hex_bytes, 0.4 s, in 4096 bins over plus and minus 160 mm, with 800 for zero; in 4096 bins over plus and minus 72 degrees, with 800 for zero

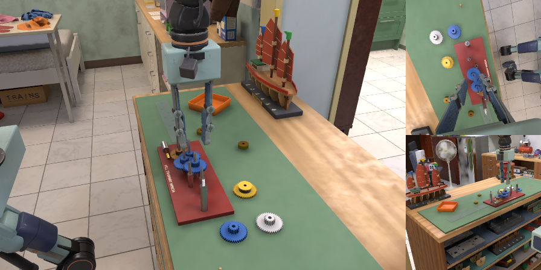R -26 338 570, 0 100 -1, -97 0 -26, 34. Base. Camera 465, -1 51 86, 100 2 0

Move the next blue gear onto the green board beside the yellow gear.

7F680C866800800800C05800800800
